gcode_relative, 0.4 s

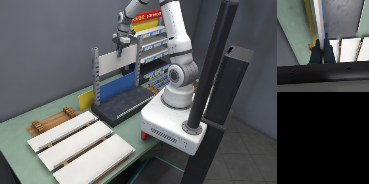R 527 -135 351, 4 19 -98, -98 22 0, 4. Base. Camera -192 884 937, 39 -72 -57, -85 -52 8

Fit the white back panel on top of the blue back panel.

G91 G1 X0.0 Y-0.4 Z-61.4 A0.0 B0.0 C0.0 S0.0
